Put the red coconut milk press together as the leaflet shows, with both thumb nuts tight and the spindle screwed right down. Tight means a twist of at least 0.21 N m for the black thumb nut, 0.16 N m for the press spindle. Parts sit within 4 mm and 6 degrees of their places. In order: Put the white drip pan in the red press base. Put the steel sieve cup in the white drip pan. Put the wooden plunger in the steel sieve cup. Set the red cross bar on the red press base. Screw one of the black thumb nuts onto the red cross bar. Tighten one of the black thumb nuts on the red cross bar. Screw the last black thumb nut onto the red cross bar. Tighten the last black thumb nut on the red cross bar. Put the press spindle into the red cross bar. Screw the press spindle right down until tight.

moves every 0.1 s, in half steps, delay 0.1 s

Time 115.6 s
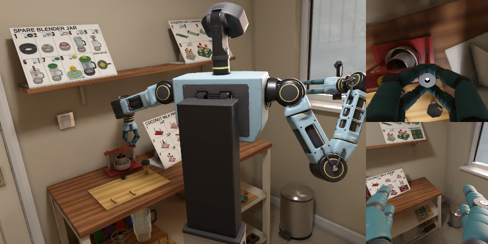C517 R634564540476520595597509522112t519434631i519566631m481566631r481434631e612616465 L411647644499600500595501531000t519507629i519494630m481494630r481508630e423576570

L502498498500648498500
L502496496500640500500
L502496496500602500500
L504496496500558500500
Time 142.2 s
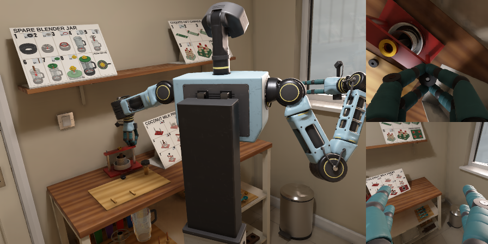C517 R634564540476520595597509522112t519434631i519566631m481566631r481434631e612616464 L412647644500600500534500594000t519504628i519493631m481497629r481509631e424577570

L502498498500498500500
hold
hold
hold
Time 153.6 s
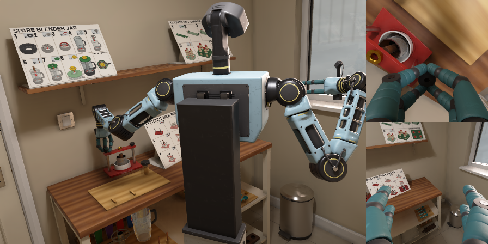C517 R634564540476520595597509522112t519434631i519566631m481566631r481434631e611616465 L380641613500600500489500401000t519506630i519494630m481493630r481506630e424591553

L467482519500448502500
hold
hold
Lt499496498i500508497m500506497r500493497
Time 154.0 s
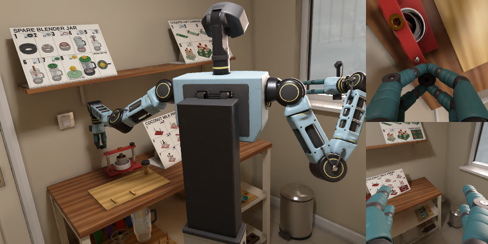C517 R634564540476520595597509522112t519434631i519566631m481566631r481434631e611616465 L375638617500600499517499401000t519506630i519494630m481493630r481506630e424588558

L500498498
hold
hold
hold
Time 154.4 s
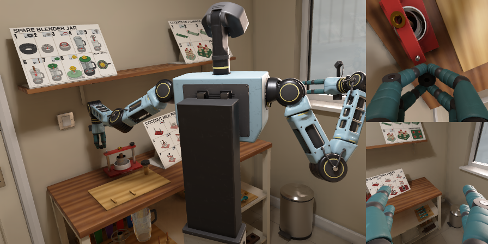C517 R634564540476520595597509522112t519434631i519566631m481566631r481434631e611616464 L375638617500600499518500402000t519506630i519493630m481493630r481507630e423588558

L506502506500494500500
L513506513500486500500
L520510523502478500500
L522514526502474500500
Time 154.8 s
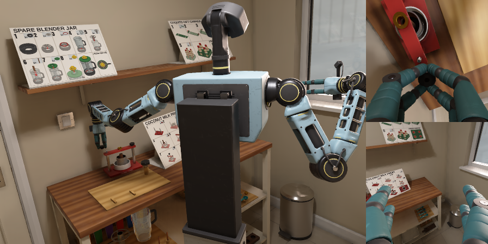C517 R634564540476520595597509522112t519434631i519566631m481566631r481434631e611616464 L376639618499600499522499402000t519506630i519494630m481493630r481507630e424588559

L522518524502478500500
L517520519502482500500
L511514511
hold
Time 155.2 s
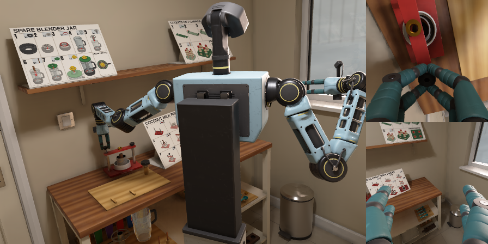C517 R634564540476520595597509522112t519434631i519566631m481566631r481434631e611616464 L379642622500600500534500406000t519506630i519494630m481493630r481507630e425589561

L502502500500498500500
hold
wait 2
L502500498
L502504498
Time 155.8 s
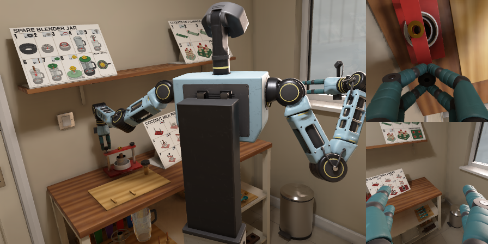C517 R634564540476520595597509522112t519434631i519566631m481566631r481434631e611616464 L379643623500600500535500406000t519506630i519494630m481493630r481507630e426589562

L502508496
L502510496
L502510498
L502510498
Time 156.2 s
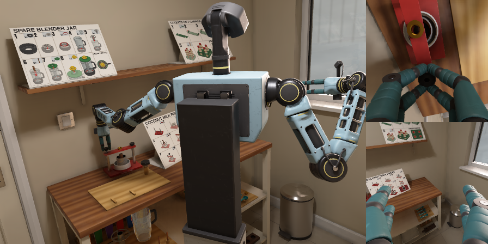C517 R634564540476520595597509522112t519434631i519566631m481566631r481434631e611616464 L379644622500600500535500406000t519506630i519494630m481493630r481507630e426589561

L502510498
L502512498
L502510498
hold
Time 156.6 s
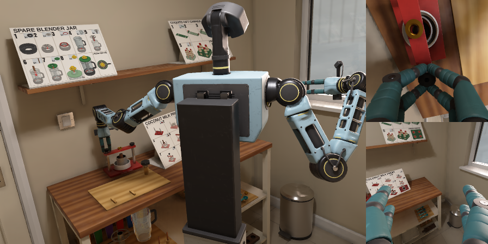C517 R634564540476520595597509522112t519434631i519566631m481566631r481434631e611616464 L379646622500600500535500406000t519506630i519494630m481493630r481507630e426590562

L502498498t500494498i500509496m500508497r500491496
Li500510495m500509496r500490495
Lr500490496
hold
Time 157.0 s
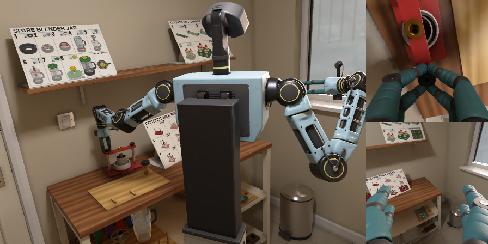C517 R634564540476520595597509522112t519434631i519566631m481566631r481434631e611616464 L379646622500600500535500406000t519506630i519494630m481493630r481506630e426590562

hold
hold
L502498498500546500500
L502500498500592500500t500496498i500508497m500507497r500493497
L502500498500630500500t500500499i500502499m500502499r500498499
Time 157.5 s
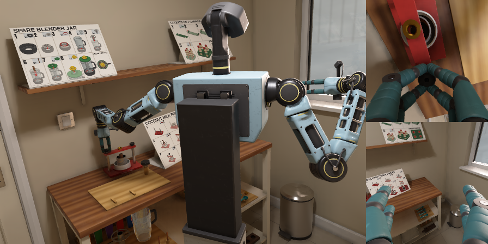C517 R634564540476520595597509522112t519434631i519566631m481566631r481434631e611616464 L379646622500600500525500403000t519506630i519493630m481493630r481506630e426590562

L502500498500644500500t499503501i500498501m500498501r500502501
L502500498500648500500t499503501i500497501r500503501
L502500498500650500500e490486495
L502500498500650500500t499503501m500498502
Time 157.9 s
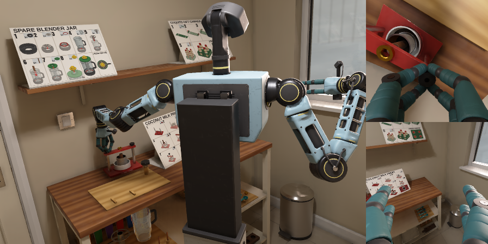C517 R634564540476520595597509522112t519434631i519566631m481566631r481434631e611616464 L379646622500600500449500414000t519508631i519492631m481492630r481508631e424587560

L502500498500652500500i500498501
L502500498500652500500i500498501m500497502
L502500498500650500500m500497501r500502501
L502500498500650500500t500502501m500497501e494488498
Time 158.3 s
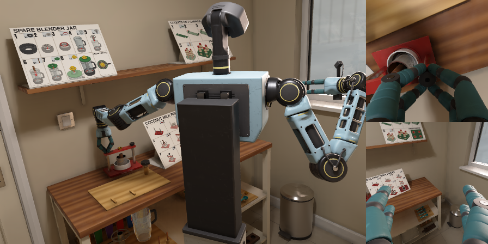C517 R634564540476520595597509522112t519434631i519566631m481566631r481434631e611616464 L379646622500600500402500481002t518509631i519491631m481492631r481509631e422584559

L500500498500650500500m500497501
L500500498500650500500i500499500
L500500498500650502500i500500499m500498500r500501500
L500500500500650502500m500498500
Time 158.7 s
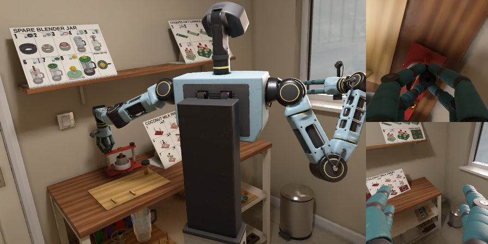C517 R634564540476520595597509522112t519434631i519566631m481566631r481434631e611616464 L379646622500600500420500560003t519510631i519490632m481490632r481510631e421582559

L500500500500652500500i500501500
L502500500500652500500m500499500e496492500
L502500500500652500500t499501500i500501500
L502500500502650500500
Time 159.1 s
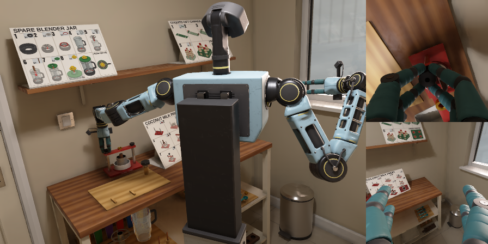C517 R634564540476520595597509522112t519434631i519566631m481566631r481434631e611616465 L379646622500600500491500600003t519510631i519490631m481489632r481510631e420580559

L502500500500650500500
L502498498500650500500m500501500
L502498498500650500500r500499500
L502498498500650500500m500501499
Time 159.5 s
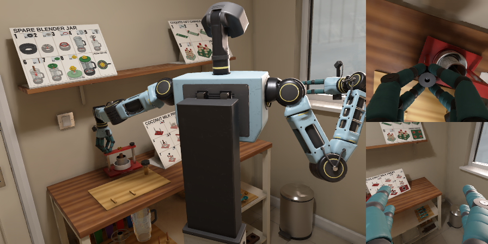C517 R634564540476520595597509522112t519434631i519566631m481566631r481434631e611616465 L379646622500600500568500574003t518510631i519490631m481489632r481510631e419578558

L504500498500650500500m500501499e498498500
L504498498500650500500m500502499
L504498498500650498500i500501499
L502498498500652498500i500502499
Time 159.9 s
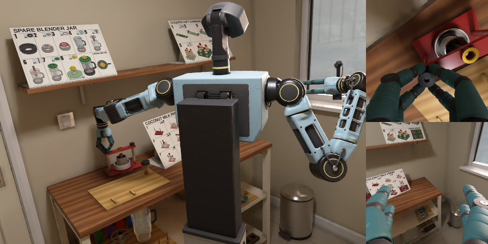C517 R634564540476520595597509522112t519434631i519566631m481566631r481434631e611616464 L379646622500600500600500499003t518510631i519490631m481489631r481509631e419577558

L502498498500644500500
L502498498500604500500m500503499
L502498498500560500500t500501500
Lt501500500
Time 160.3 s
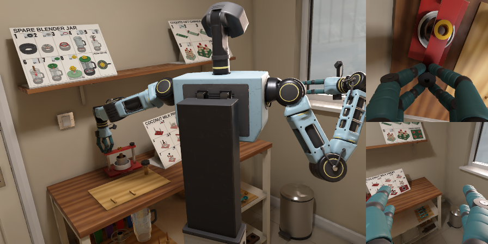C517 R634564540476520595597509522112t519434631i519566631m481566631r481434631e611616465 L379646622500600500575500434003t518510631i519490631m481490631r481510631e418575558

Lt501500500i500502500m500503499
Lt500499500r500499499
Lt499500500m500503499
L504498498500498500500t499509500i500493500m500494500r500508499
L504498498500496500500t499511500i500491499m500493500r500510499
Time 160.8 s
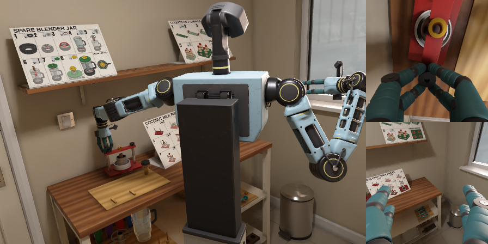C517 R634564540476520595597509522112t519434631i519566631m481566631r481434631e611616465 L379646622500600500571500429003t519510631i519491631m481490631r481510631e418575559

L502498498502468500500t500511500i500490499m500492499r500510499
L502498498502424500500t500504500i500495500m500493500r500504500
L502500498500382500500t500499500i500499500m500497500r500500501
L502500498500356500500t500497500e502510500
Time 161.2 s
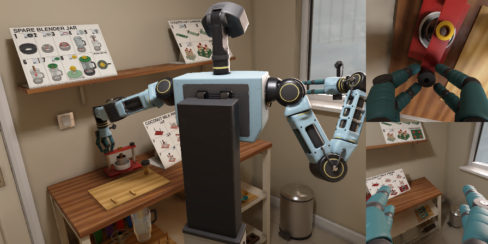C517 R634564540476520595597509522112t519434631i519566631m481566631r481434631e611616464 L379646622500600500585500447022t518520631i519482631m481482631r481519630e418575558

L500498498500346500500m500501500
L500498498500342500500
L502498498500342500500e504514500
L502498498500342500500
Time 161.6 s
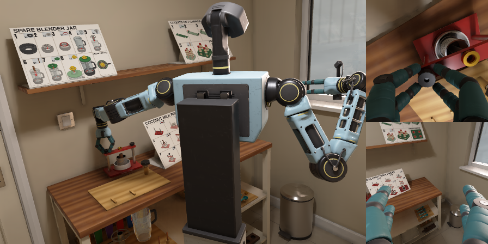C517 R634564540476520595597509522112t519434631i519566631m481566631r481434631e611616464 L379646622500600500596500529019t518518631i519482631m481482631r481518631e419577558

L502498500500342502500
L502498500500342502500
L502498500500342502500
L502498498500342500500e506514502
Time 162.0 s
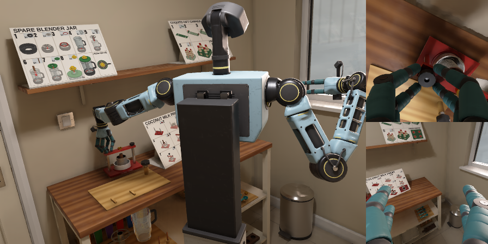C517 R634564540476520595597509522112t519434631i519566631m481566631r481434631e611616464 L379646622500600500539500592019t518517631i519483631m481482631r481518631e419579558

L502498498500342500500
L502498498500342500500
L502498498500342500500
L502498498500342500500
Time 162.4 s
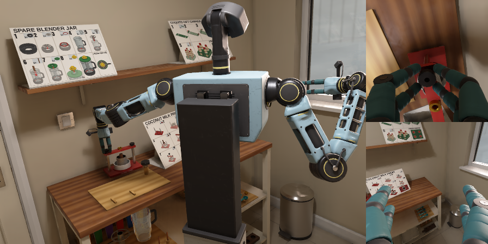C517 R634564540476520595597509522112t519434631i519566631m481566631r481434631e611616464 L379646622500600500454500589019t518517631i519483631m481482631r481518631e420581558

L502498498500342500500e508516505
L502500498500342500500
L502500498500342500500
L502498498500342500500
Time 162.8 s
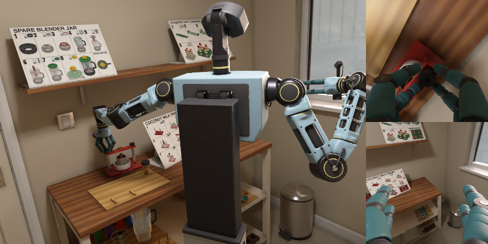C517 R634564540476520595597509522112t519434631i519566631m481566631r481434631e611616464 L379646622500600500402500521019t518517631i519483631m481482631r481518631e421583559

L502498498500342500500
L502498498500342500500e511518509
L502498498500342500500
L502498498500342500500
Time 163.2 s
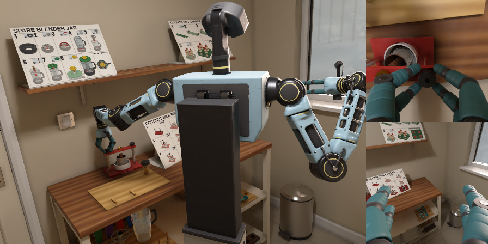C517 R634564540476520595597509522112t519434631i519566631m481566631r481434631e611616464 L379646622500600500421500438019t518517631i519483631m481482631r481518631e423585560

L502500498500342500500
L500498498500342500500
L500498498500368500500
L502498498500414500500
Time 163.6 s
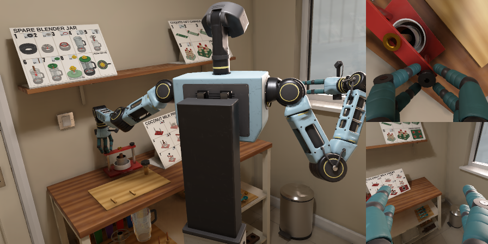C517 R634564540476520595597509522112t519434631i519566631m481566631r481434631e611616464 L379646622500600500497500400019t518517631i519483631m481482631r481518631e425588561

hold
hold
hold
hold
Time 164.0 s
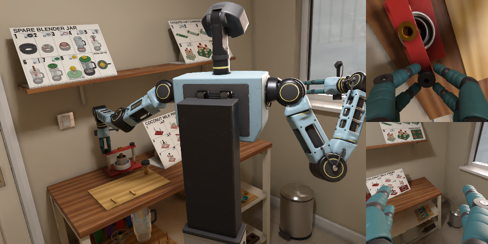C517 R634564540476520595597509522112t519434631i519566631m481566631r481434631e611616464 L379646622500600499524499403019t518517631i519483631m481482631r481518631e425588561

L500498498502502500500t500495500i500504500m500504500r500495500
L500498498502504500500
L502498498500506500500t500495500i500504500r500495500
L502498500500514500500t500495500i500504500m500504500r500495500
L502498500500554500500i500504500m500504500r500496500e500500500
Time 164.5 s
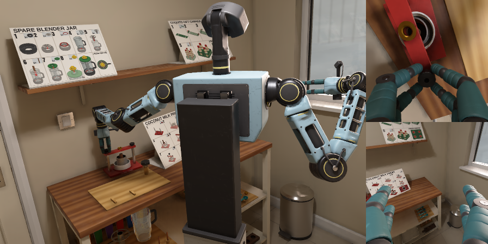C517 R634564540476520595597509522112t519434631i519566631m481566631r481434631e611616464 L379646622500600500523500403011t518513631i519486631m481486631r481513631e425588561

L502498500500600500500i500504500m500504500
L502498498500634500500t500498499i500503499m500503499r500495498
L502498498500650500500t500495498i500507497m500507497r500490496
L502498498500656500500t500491497i500512495m500512495r500485494
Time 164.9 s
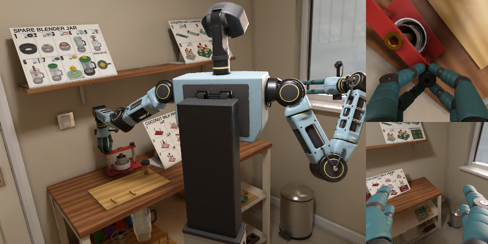C517 R634564540476520595597509522112t519434631i519566631m481566631r481434631e612616465 L379646622500600500480500402003t518509631i519490631m481489631r481511632e424588561

L502498498502658500500t500492497r500486494
L502496498500658500500
L502496498500658500500t500495498i500508497m500508497r500491496e494488496
L502496498500658500500t500497499i500505498m500505498r500493497
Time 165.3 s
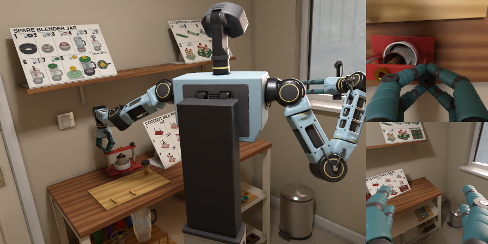C517 R634564540476520595597509522112t519434631i519566631m481566631r481434631e612616465 L379647622500600500412500452000t519506630i519492630m481492630r481507630e422585559

L504496498500658500500t500499499i500504499m500503499r500495498
L504496498502658500500i500502499m500502499r500497498
L502498498502658500500t499500500i500501500m500501500r500497499
L502498498500658500500m500501500r500498499
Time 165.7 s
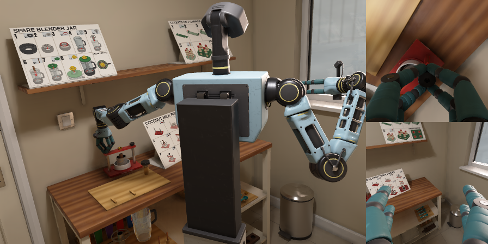C517 R634564540476520595597509522112t519434631i519566631m481566631r481434631e612616464 L379647622500600500407500537000t519507630i519492630m481492630r481508631e421583559

L502498498500658500500t499496499i500504498m500504498r500493497
L502498498500658500500m500504498e496488498
L502498498500658500500t500497499i500503499m500502499r500494498
L502498498502658500500t500499500i500502500m500501500r500496499
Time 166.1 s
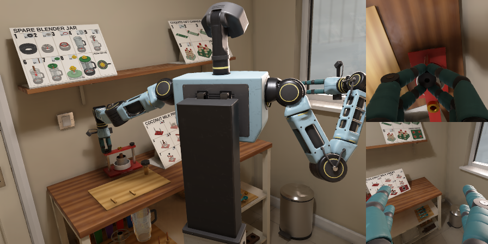C517 R634564540476520595597509522112t519434631i519566631m481566631r481434631e612616465 L379647622500600499469501595000t519507630i519492630m481492630r481508631e420580559

L502496498502660500500i500501500m500501500r500497499
L502498498500660500500i500501500m500499500r500498499
L502498498500658500500t499500500e498494500
L502498498500658500500i500500499
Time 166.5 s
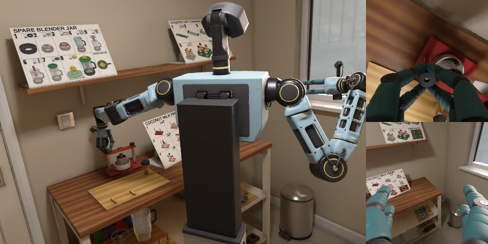C517 R634564540476520595597509522112t519434631i519566631m481566631r481434631e612616465 L379647622500600500554500584000t519507631i519491631m481491630r481508631e419578558

L502498498500658500500r500499500
L502498498500658500500t500501500i500501500
L502498498500658500500i500501500
L502498498500658500500t499500500
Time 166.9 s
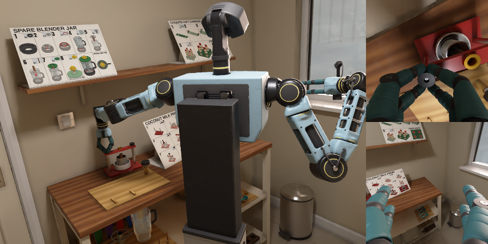C517 R634564540476520595597509522112t519434631i519566631m481566631r481434631e612616464 L379647622500600500599500513000t519507631i519491630m481491630r481508631e419577558

L502498498500650500500t500501500r500500499
L502498498500610498500
L502498498500562498500t500501500
Li500502500m500501500r500498500
